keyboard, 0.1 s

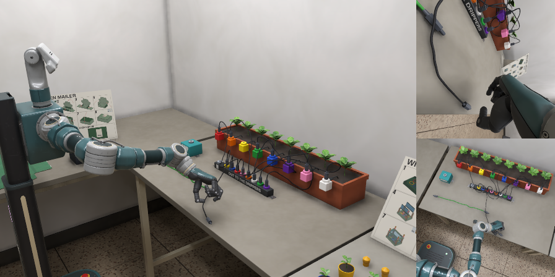R -23 767 1350, 13 81 -57, 98 -1 20, 17, tips 17 25 106, 17 69 108, 7 43 74, -10 40 66, -22 39 59. Base. Camera 836, -1 35 94, 100 4 0

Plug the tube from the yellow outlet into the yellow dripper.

> a2 f9 s7 k2 q2 l1
